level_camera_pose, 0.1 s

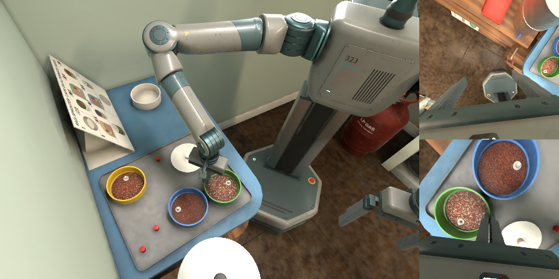R 39 864 421, 0 100 0, -92 0 38, 4. L 431 584 156, 0 100 0, -92 0 38, 128. Base. Camera 902, 5 81 58, 100 -6 0
R510716355500600500408500538004 L608646289500600500408500538128 B500500500

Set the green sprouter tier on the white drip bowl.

R510713355500600500408500539000
